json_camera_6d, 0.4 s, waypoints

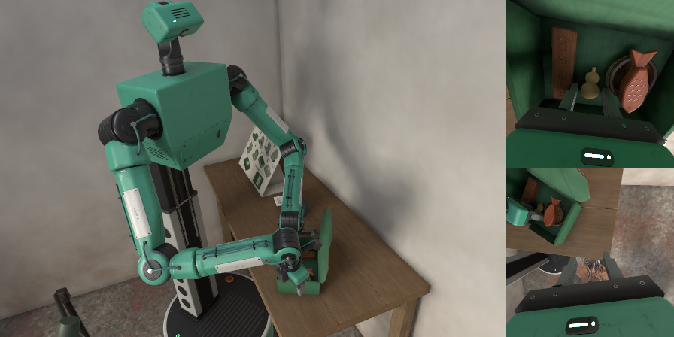R 130 360 1016, 18 74 65, 56 46 -69, 50. L 157 377 1317, 9 87 49, -17 50 -85, 46. Base. Camera 1016, -9 -86 -50
{"right": {"position": [0.130, 0.360, 1.016], "rotation": [0.805, -0.492, 0.331, 0.564, 0.461, -0.685], "gripper": 0.050}, "left": {"position": [0.157, 0.377, 1.317], "rotation": [0.981, 0.010, -0.194, -0.173, 0.500, -0.849], "gripper": 0.046}, "base": [0.000, 0.000, 0.000]}

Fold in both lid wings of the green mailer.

{"right": {"position": [0.191, 0.314, 1.029], "rotation": [0.529, -0.605, 0.596, 0.846, 0.315, -0.431], "gripper": 0.050}, "left": {"position": [0.152, 0.298, 1.278], "rotation": [0.976, 0.024, -0.215, -0.198, 0.497, -0.845], "gripper": 0.044}, "base": [0.000, 0.000, 0.000]}
